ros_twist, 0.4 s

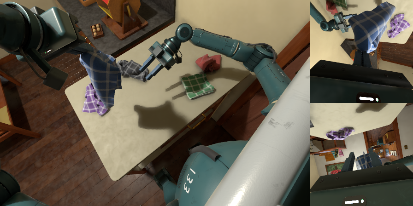R 510 -55 1022, 1 89 -46, -100 1 0, 42. L 482 94 1264, 39 -44 -81, 40 87 -28, 3. Base. Camera 153 85 1505, 41 -17 -90, -56 -83 -9

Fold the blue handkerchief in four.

right_twist: {linear: {x: 0.006, y: 0.025, z: 0.011}, angular: {x: -0.05, y: 0.01, z: 0.04}}
right_gripper: {position: 0.040}
left_twist: {linear: {x: -0.008, y: 0.004, z: 0.001}, angular: {x: 0.16, y: -0.16, z: -0.32}}
left_gripper: {position: 0.005}
cmd_vel: {linear: {x: 0.000, y: 0.000}, angular: {z: 0.000}}
